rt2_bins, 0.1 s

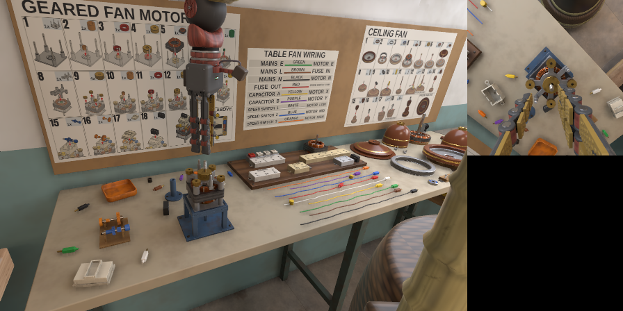R 406 432 236, 0 1 -100, -95 31 0, 40. Camera -174 368 459, 91 -1 -41, 1 -100 4

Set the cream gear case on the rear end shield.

0 147 129 123 128 128 139 144
